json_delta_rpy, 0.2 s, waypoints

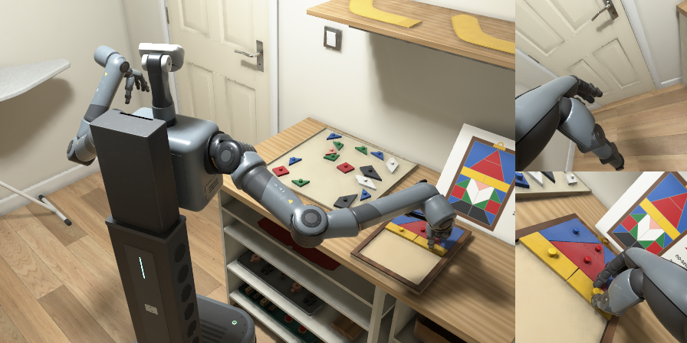R 248 -780 40, 0 1 -100, 99 -17 -1, 1, tips 16 33 124, 25 59 125, 6 44 70, -13 40 63. L 450 426 228, 0 0 -100, -100 0 0, 96, tips 17 13 122, 29 -106 123, 6 -107 125, -18 -107 121. Base. Camera -999 -796 1105, 74 36 -57, 42 -91 -3

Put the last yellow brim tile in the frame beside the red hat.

{"right": {"position": {"x": 0.1, "y": -0.1, "z": 0.6}, "grip": 0.03, "thumb": {"thumb_x": 0.0, "thumb_y": -1.5, "thumb_z": -0.1}, "index": {"index_x": 0.0, "index_y": 1.6, "index_z": 0.0}, "middle": {"middle_x": 0.0, "middle_y": 0.0, "middle_z": 0.3}, "ring": {"ring_x": 0.1, "ring_y": 0.0, "ring_z": -0.1}}, "left": {"position": {"x": 0.2, "y": 0.0, "z": -0.1}}}
